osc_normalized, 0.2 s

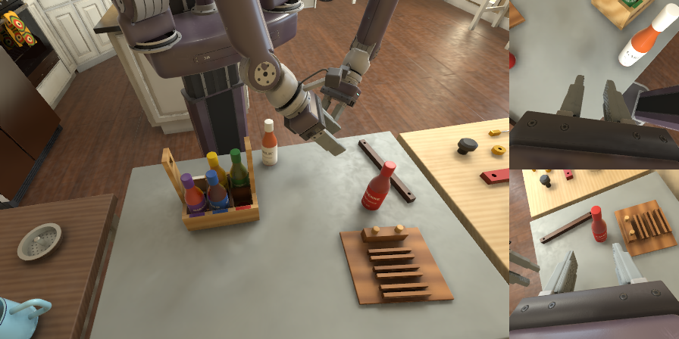R 480 46 239, 39 58 -71, 83 -56 -1, 56. L 334 157 136, 16 -65 -75, -97 -23 0, 32. Base. Camera 755 -290 614, -59 29 -75, 51 86 -7

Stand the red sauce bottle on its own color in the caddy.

[0.170, 0.214, -0.076, 0.009, -0.010, -0.060, -0.19, 0.000, 0.000, 0.000, 0.000, 0.000, 0.000, 0.32, 0.000, 0.000, 0.000]
